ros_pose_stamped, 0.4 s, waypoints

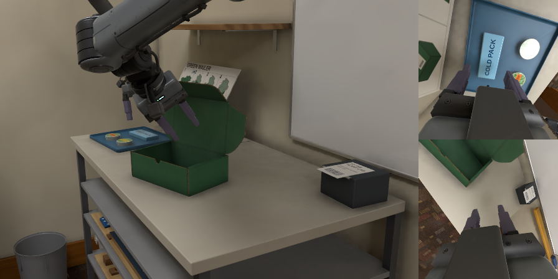R 175 -225 208, 64 11 -76, 73 -39 56, 44. L 450 479 85, 1 -19 -98, -100 -2 0, 78. Base. Camera -342 -995 422, 59 77 -25, 79 -61 -1
right_pose: {position: {x: 0.1752, y: -0.2251, z: 0.2075}, orientation: {x: 0.774, y: 0.531, z: 0.312, w: 0.145}}
right_gripper: {position: 0.0435}
left_pose: {position: {x: 0.4504, y: 0.4790, z: 0.0846}, orientation: {x: 0.711, y: -0.697, z: 0.071, w: 0.068}}
left_gripper: {position: 0.0781}
base: {forward: 0.0000, left: 0.0000, turn_left: 0.000}

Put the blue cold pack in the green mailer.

right_pose: {position: {x: 0.1746, y: -0.2258, z: 0.2075}, orientation: {x: 0.774, y: 0.531, z: 0.311, w: 0.145}}
left_pose: {position: {x: 0.4480, y: 0.4590, z: 0.0221}, orientation: {x: 0.714, y: -0.693, z: 0.070, w: 0.070}}
left_gripper: {position: 0.0741}
base: {forward: 0.0000, left: 0.0001, turn_left: 0.000}
